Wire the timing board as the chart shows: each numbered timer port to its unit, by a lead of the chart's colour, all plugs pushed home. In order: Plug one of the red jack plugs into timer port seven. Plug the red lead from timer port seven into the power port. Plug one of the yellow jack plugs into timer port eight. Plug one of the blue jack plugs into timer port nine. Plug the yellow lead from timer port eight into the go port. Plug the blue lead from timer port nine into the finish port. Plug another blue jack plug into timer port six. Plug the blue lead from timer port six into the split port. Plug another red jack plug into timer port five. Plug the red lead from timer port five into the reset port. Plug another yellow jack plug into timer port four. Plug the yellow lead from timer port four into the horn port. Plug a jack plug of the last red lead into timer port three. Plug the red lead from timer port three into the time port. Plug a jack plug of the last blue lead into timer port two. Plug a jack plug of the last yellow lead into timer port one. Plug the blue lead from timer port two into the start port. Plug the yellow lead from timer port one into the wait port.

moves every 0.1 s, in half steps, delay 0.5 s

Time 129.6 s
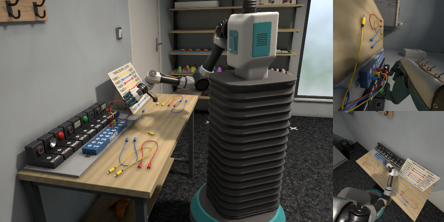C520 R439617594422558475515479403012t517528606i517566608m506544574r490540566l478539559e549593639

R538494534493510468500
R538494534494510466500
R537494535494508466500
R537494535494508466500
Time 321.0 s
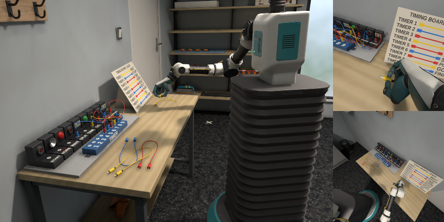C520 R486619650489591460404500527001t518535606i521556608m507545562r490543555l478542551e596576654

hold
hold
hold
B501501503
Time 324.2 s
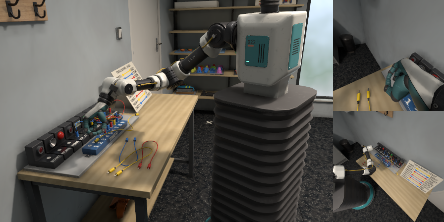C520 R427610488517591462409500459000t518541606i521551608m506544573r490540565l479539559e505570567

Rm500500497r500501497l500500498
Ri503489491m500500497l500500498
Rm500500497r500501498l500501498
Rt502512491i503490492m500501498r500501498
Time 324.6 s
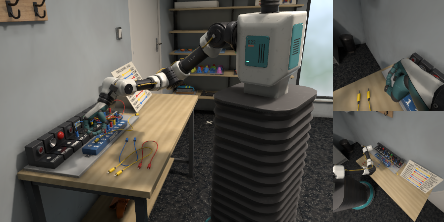C520 R427610488517591462409500459000t517541606i519551608m506543568r490540561l479540555e505570567

Rt502511491l500501499
Ri503491492m500501499r499501499l500501499
Rt502510491r499501499
Ri503492493r500501499
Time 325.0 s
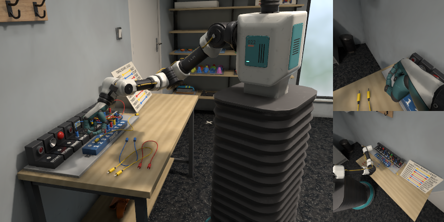C520 R427610488517591462409500459000t517541606i519550607m506543565r490541558l479540553e505570567

R500500500500502500500t502508493i503493494r500501500
R497506502500506500500t501500498i501502499m500499503r500500503l501499503
R495514506500510500500t500489502i499514502m500499507r500499504
R492522509502514499500t499484503i498520504r500498508l501498507
R490524507502516499500t499485504i498515503m500500506r500499504l500499504
R490520507502514499500t500493501m500500506
R494514505500510500500t500499500i500500499m500500504r500500502l500500502
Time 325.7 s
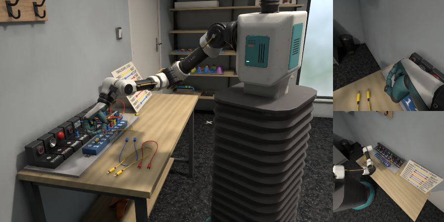C520 R427610488517591462409500460000t517540604i520551605m506545563r490543556l478542551e505570567

Rt500502499i500499500r500499503
Ri500498500
Rl500500501
hold
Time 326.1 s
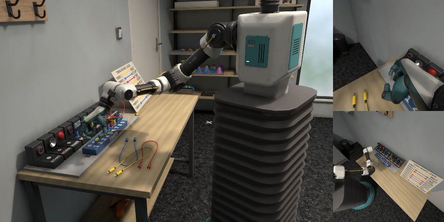C520 R424616490514591461405501470017t517525607i518569608m506543572r490541563l478540557e507574564

Rt501501500i500499500 B500500497
B500500484
B500499467
Rt500501500i500499499 B500499454
B500498449
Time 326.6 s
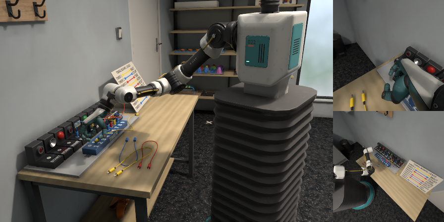C520 R424617491513591460404501472014t517527606i518567608m506544574r490540566l478539559e508575564

Ri500499500 B500499454
B500499468
hold
hold
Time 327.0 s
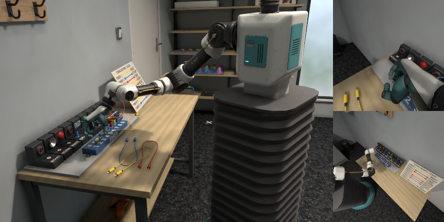C520 R423617505509591459402501480012t518528606i518566608m506544574r490540566l478539559e513575571

hold
hold
hold
R500496503500504500500
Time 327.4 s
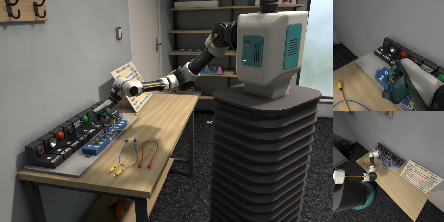C520 R424616522505591458401501490011t518528606i518566608m506544574r490540566l478539559e520575579

R498496507500508500500
R495496514500514500500
R492496519501522502500
R490496523500528503500
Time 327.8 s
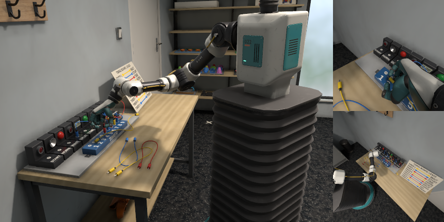C520 R424617522505591459401501490011t518528606i518566608m506544574r490540566l478539559e520575579

R489498526498530501500
R488500527500532500500
R488502527500530500500
R490504520501524502500
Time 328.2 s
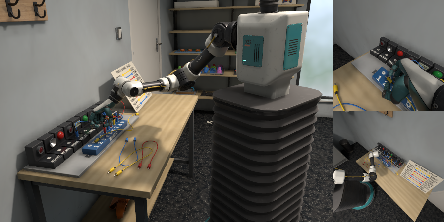C520 R423617524502591458400501498011t518528606i518566608m506544574r490540566l478539559e520575579

R494508515501518502500
R498510507500512500500
R500508503500506500500
R500504500
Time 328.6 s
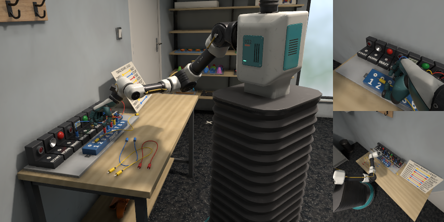C520 R419617531491591459403501523011t518528606i518566608m506544574r490540566l478539559e522577579

hold
hold
hold
R500504493
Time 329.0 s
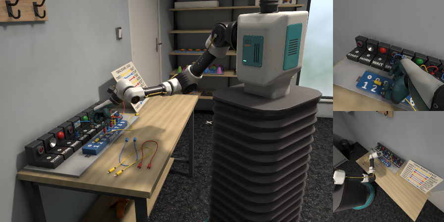C520 R418620533487591460405500532011t518528606i518566608m506544574r490540566l478539559e523579576

R497514487
R495528476
R494540469
R494542472501498502500
R497540480
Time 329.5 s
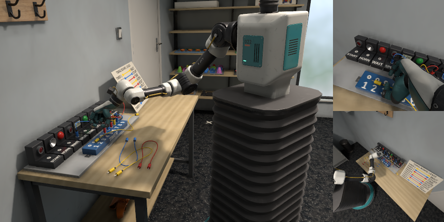C520 R417620533487591460405500532011t518528606i518566608m506544574r490540566l478539559e523580575

R499530488
R500522497
R501514502
R503506500
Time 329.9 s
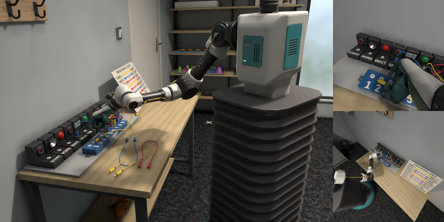C520 R416628528487591460405500532011t518528606i518566608m506544574r490540566l478539559e523585565

hold
Rt500504500i500495500
hold
hold
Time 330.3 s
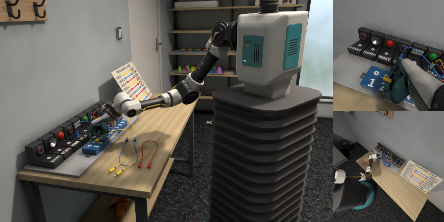C520 R415634526487591460405500531011t518528606i518566608m506544574r490540566l478539559e523587561

R502500499t500503500i501495500
hold
Ri500495500
Rt500499500i500499500
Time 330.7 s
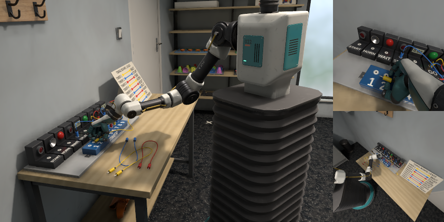C520 R415635526486591460405499531007t518531606i518562608m506543574r490540566l478539559e523587561

Rt500502499i500497498m500500499r500500499l501500499
Rt500505497i501495497m500500497r500500497l501500497
Rt500506497i501494497
Rt500507497i501493497m500500497r500500497
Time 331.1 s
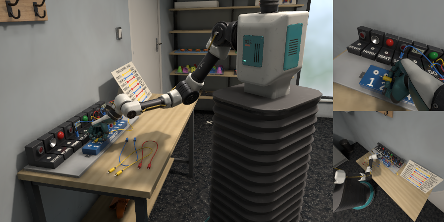C520 R415635526486591460405499531003t518533606i519558608m506543574r490540566l478539559e523587561

Rm500500497r500500497l501500498
Rm500500497l501500498
Rm500500497r500500497l500500498
Rm500500497l500500498
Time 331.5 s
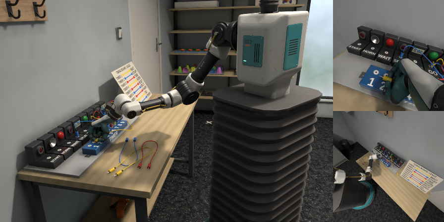C520 R415635526486591460405499531001t518534605i519557607m506544572r490540563l479539557e523587561

R504496499t501508496i502491496m500500497r500501497l500500498
R504486499t501514493i503486492m500500497l500501498
R502472499t501515492i503485491m500501498
R500452500503498500500t501511495i502489494m500501498r500501498l500501499
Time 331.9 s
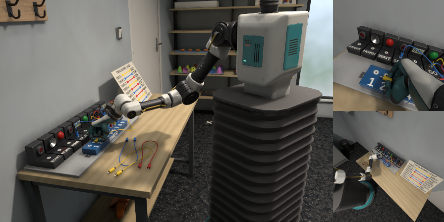C520 R415635526486591460405499531001t518535605i519557607m506544568r490540561l479540555e523587561

R501440502508496501500t501507497i501493497m500501498l500501499
R501436504514494502500r499501499l500501499
R502440506521490501500i499493496r499502499
R502450506528488504500
